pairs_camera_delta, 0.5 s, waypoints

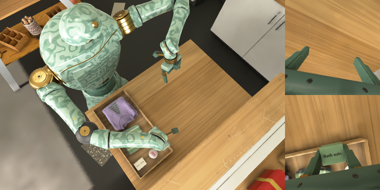R 104 225 903, 21 18 96, 61 74 -27, 49. L 168 -121 951, 20 49 85, 65 -72 26, 110. Base. Camera 1011, -1 -34 -94

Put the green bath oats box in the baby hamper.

R: position x=-3 y=+49 z=-2 rotation rx=-0.3 ry=+0.0 rz=+0.1 grip=-5
